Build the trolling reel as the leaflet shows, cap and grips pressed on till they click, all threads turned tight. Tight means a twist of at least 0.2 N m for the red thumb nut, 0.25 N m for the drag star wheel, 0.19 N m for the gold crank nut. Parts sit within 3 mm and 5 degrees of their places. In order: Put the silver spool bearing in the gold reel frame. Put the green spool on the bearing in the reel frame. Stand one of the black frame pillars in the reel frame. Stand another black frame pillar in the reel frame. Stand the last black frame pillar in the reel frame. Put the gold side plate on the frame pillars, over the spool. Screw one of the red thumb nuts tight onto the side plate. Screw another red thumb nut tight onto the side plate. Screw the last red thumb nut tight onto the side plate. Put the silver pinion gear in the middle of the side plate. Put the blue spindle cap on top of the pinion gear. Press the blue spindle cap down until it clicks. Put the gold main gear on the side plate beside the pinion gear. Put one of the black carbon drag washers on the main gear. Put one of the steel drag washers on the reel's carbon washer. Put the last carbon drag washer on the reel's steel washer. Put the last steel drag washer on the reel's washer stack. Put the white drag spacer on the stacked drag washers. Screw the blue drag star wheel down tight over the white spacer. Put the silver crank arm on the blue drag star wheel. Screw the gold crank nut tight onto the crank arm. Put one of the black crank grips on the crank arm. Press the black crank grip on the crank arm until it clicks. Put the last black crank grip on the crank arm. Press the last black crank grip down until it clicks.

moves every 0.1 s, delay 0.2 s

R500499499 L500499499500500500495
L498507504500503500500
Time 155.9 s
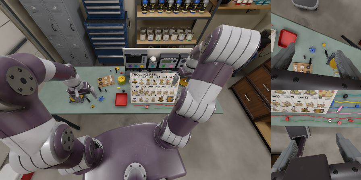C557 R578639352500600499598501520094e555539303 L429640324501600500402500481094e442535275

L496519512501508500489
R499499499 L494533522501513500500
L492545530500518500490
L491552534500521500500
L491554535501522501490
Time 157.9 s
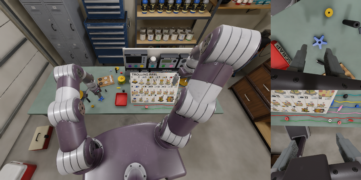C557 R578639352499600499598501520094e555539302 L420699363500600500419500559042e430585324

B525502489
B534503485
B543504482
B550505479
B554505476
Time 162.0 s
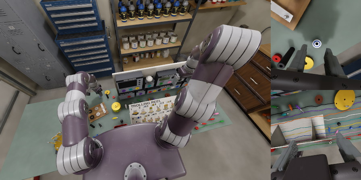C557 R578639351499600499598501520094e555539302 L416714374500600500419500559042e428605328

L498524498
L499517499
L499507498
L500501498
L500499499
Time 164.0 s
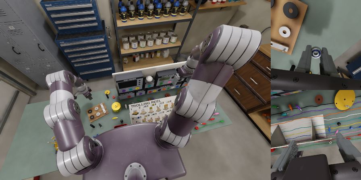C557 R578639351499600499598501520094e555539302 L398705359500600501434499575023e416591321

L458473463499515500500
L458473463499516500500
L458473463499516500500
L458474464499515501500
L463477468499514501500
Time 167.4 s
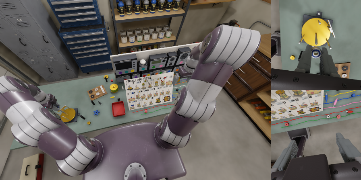C557 R578639353500600500598501520094e555539305 L357680328500600500480500598023e395573298

hold
hold
hold
hold
hold
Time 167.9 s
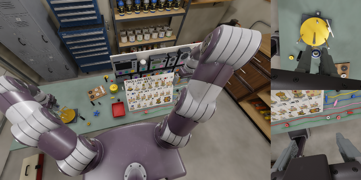C557 R578639351500600499598501520094e555538303 L357680326500600500480500598023e395572296

hold
L500506497
L499511495
L499508496
L500503498
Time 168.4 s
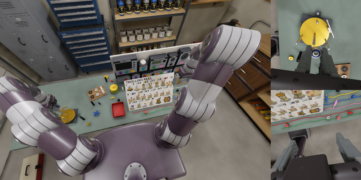C557 R578639351500600499598501520094e555539302 L357683326501600500480500598023e395573296

hold
hold
hold
hold
L499503497
L498507495
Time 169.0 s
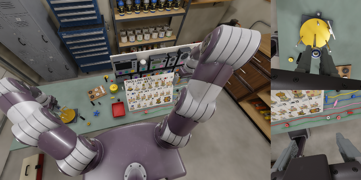C557 R578639352500600499598501520094e555539302 L357684325500600500480500598023e394575296

L498510496
L499512498
L501512499
L501509500
L501508499
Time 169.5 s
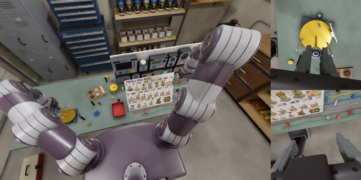C557 R578639352500600499598501520094e555539303 L356689324501600500480500598023e392578296

L501508499500500500500
hold
hold
L501507499500500499510
L501507499500500499509
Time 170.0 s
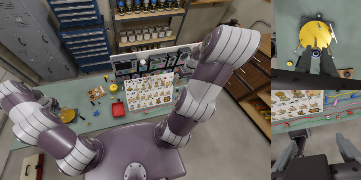C557 R578639352499600499598501520094e555539303 L355690325499600500480500598023e391579297

hold
hold
L501496499
L502488498
L501482498500500502495
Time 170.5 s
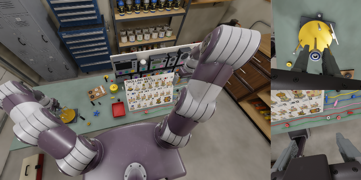C557 R578639352500600499598501520094e556539302 L356692324500600500480500598032e392580297

L499482498498500508500
L497486498496500515493
L496491498494499522500
L495494499494499526495
L495496500495500525500
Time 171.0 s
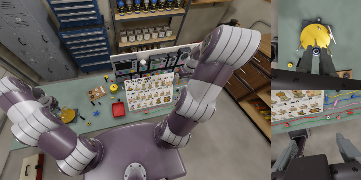C557 R578639352500600499598501520094e556539303 L356685324489599497480500598020e396574297

L496496500496501523500
L497496500498500515500
hold
hold
hold
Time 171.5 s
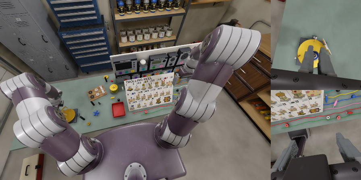C557 R578639352500600499598501520094e555539302 L353683323452587490479500598015e406574301

hold
L500499499500500501500
L500500499
L501501498
L501505497
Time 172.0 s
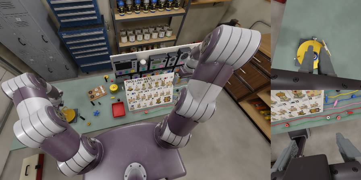C557 R578639352500600499598501520094e555539303 L353683324451587490479500598015e407575301

L500512498
L500517499
L501520499
L501528499
L501536499499501498500
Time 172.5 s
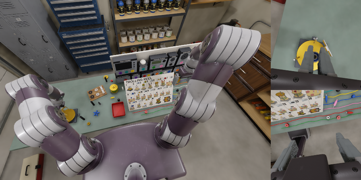C557 R578639352499600499598501520094e555539303 L353686324450586490479500598015e406578302

L499536500
L500534499
L500532499
L500533499
L500534499
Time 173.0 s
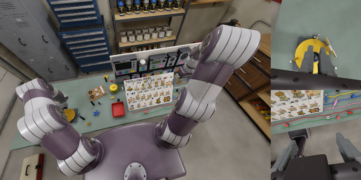C557 R577639352499600499598501520094e554539304 L352696324449585489480500598015e404586305

L500534500
L500531500
L500527500
L500523500
L500522500
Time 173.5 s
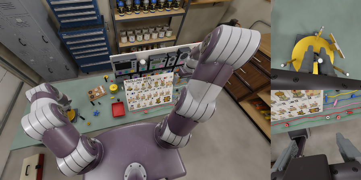C557 R577639352499600499598501520094e554539304 L352707324449585489479500598015e402596307

L500520500
hold
hold
hold
L500506500
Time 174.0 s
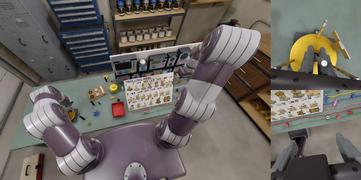C557 R577639352499600499598501520094e554539304 L352711324449586489480500598015e402600307

L500501500
L500503500
L500507499
L500512499
L500515499
hold
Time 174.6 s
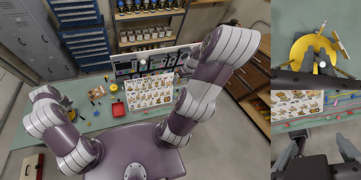C557 R578639352499600499598501520094e555539303 L353711323450586489480500598015e402600306

L500515499
hold
hold
hold
hold
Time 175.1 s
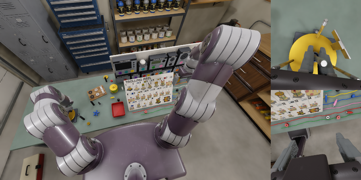C557 R577639352499600499598501520094e554539304 L352712324449586489480500598015e402601307

L500508499501500498507
L500501498501500497500
L501489498501500493500
L503475498502500487500
L505462498504500482500
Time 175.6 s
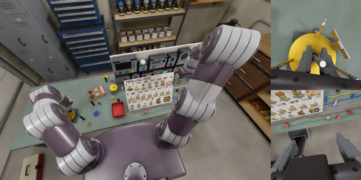C557 R578639352499600499598501520094e555539303 L353712324451587490480500598022e402600306

L507456497504500479500
L511453499504500478500
L519451502505500475500
L532461507506500478503
L549485512505500487500
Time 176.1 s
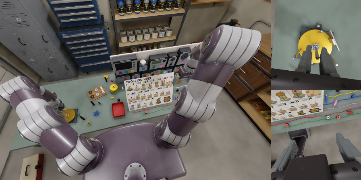C557 R578639352499600499598501520094e555539303 L356693323479598495479501598022e396577301

L559505513502500495503
L562513512500499498500
L562514512
L562515511
L561514511501500499505
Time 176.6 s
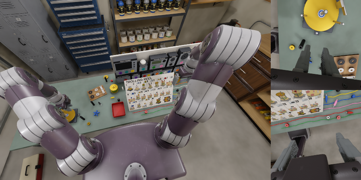C557 R578639352500600499598501520094e555539303 L381686328499600500479500598028e404568302

L562514511
L562515511500499499500
L562515511
L562514511501499499505
L561514511
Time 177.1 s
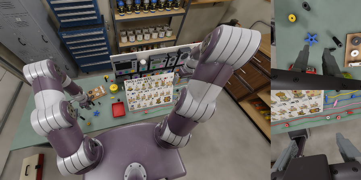C557 R578639352500600499598501520094e555539302 L413694334499600499478500597033e423570314

L556513509
L545510507
L530507504
L513503502
hold
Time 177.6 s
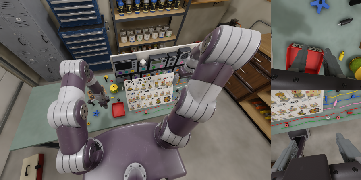C557 R578639351500600499598501520094e555539302 L442702339498600500477500597038e444576321

hold
hold
hold
hold
hold
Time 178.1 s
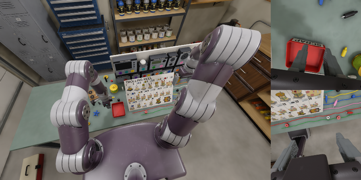C557 R578639351499600499598501520094e555539302 L445702340499600500477500597038e446577321

hold
hold
B506498500
B518495500
B531492501
B542489501
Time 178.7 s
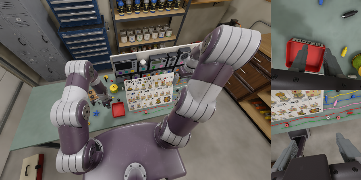C557 R578639352499600499598501520094e555539303 L445702340499600500477500597038e446577322

B550486501
B554485501
B553486501
B549487501
B542489501
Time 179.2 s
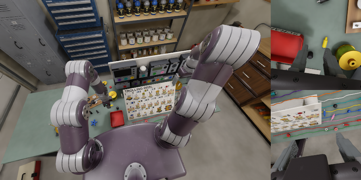C557 R578639352499600499598501520094e555539302 L445703340499600500477500597038e446577321

B531491501
L499499497 B518495500
hold
hold
hold
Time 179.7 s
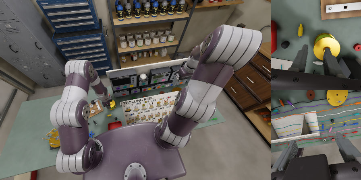C557 R578640350499600499598501520094e555538299 L445703338499600500477500597038e446577319

hold
hold
hold
hold
hold
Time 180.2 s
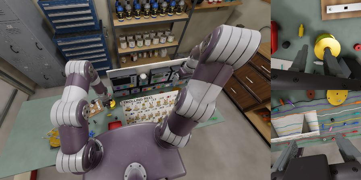C557 R578639352499600499598501520094e555539303 L445702340499600500477500597038e446577322

hold
hold
L501499507
L502499516
L502499519
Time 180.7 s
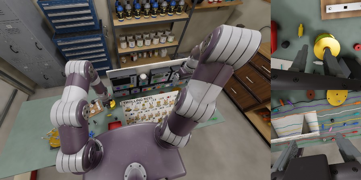C557 R578639352499600499598501520094e555539303 L445702340499600500477500597038e446577322

L502499516
L501499509
hold
hold
hold
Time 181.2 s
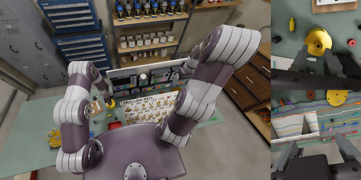C557 R578639351499600499598501520094e555539302 L446703348499600500477500597038e447579323

L498510500500499499500
L497521502
L497523502
L498518501501500500500
L499510499
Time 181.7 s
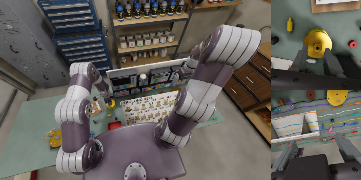C557 R578639352499600499598501520094e555539303 L446707349500600500476500597038e446583325

hold
L500499499
hold
hold
hold
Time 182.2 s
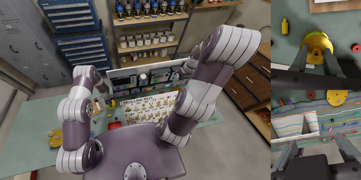C557 R578639351499600499598501520094e555539302 L446712349500600500476500597038e446588326

hold
L499499499
hold
hold
L500499499500500500462
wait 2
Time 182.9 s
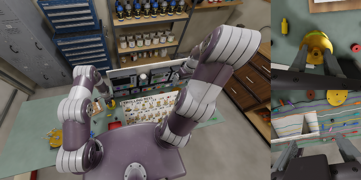C557 R578639351499600499598501520094e555539302 L445712349500600500476500597037e446588326

hold
L499497499
L498484499
L495470496
L481464484
L466464472500499500500
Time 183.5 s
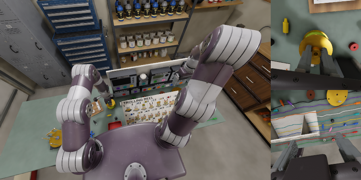C557 R578639351499600499598501520094e555539302 L445708349500600500476500597023e446586325

L454470464500498500500
L449477461499497500500
L448480459
L448481459499498500500
L448481459500498501500
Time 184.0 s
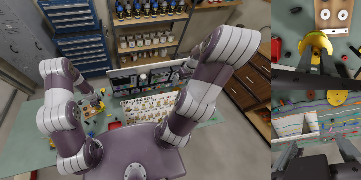C557 R578639351499600499598501520094e555539302 L425692334501600501473500596023e432569315

L448480459499498501500
L449480459499498501500
L448480459499497501500
L448480458
L448480458499498501500
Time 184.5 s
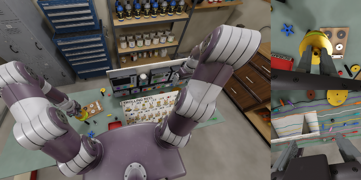C557 R578639352499600499598501520094e555539303 L398682313501600501470500595022e413559298

L449480459499498501500
L449480459499498501500
L449483458500498500500
L450487460500497500500
L458494466
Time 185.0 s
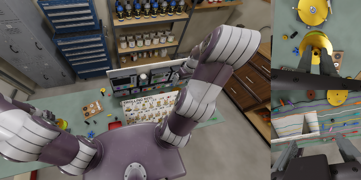C557 R578639352499600499598501520094e555539303 L370672293501600500466500594022e402554279

L469501475499499501500
L483502486
hold
L500498499
hold
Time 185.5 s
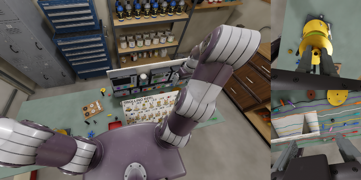C557 R578639352500600499598501520094e556539303 L354672280501600500464500593022e393557269

hold
hold
L502498499
hold
hold
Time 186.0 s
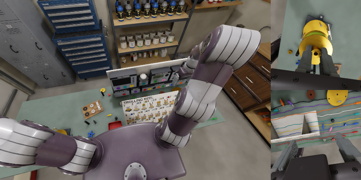C557 R578639352500600499598501520094e556539303 L353671280500600500464500593022e393557269

hold
L502503500500500502500
L503507501499500503500
L502509501
L501510500
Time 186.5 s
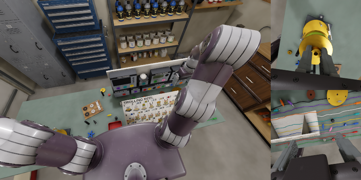C557 R578639352500600499598501520094e556539303 L354673281499600500464500593022e393557269

L501506499
hold
hold
hold
hold
L501510499
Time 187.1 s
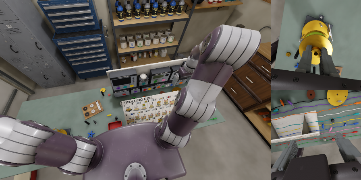C557 R578639352500600499598501520094e556539303 L354676281498600499464500593022e392560270

L500523499
L500529499
L500530499
L501531500
L501530500
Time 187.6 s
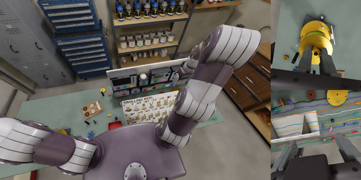C557 R578639352500600499598501520094e556539303 L354687281498600499464500593022e388566271

L501524499
L500517499
L501508500
L501501500
hold
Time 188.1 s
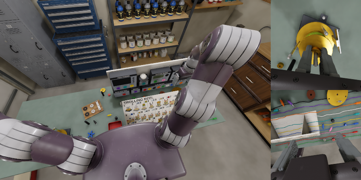C557 R578639352500600499598501520094e556539303 L354700281498600499464500593022e382578273

hold
L501500500500500500510
L501500499500500500508
hold
hold
L500497499
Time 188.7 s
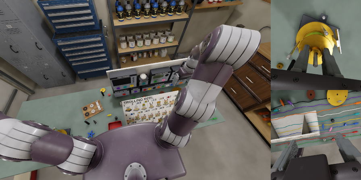C557 R578639352500600499598501520094e556539303 L354701281498600499464500593030e381578274

L501486500
L502473500501500499500
L506460501
L512455505501499499500
L528473515
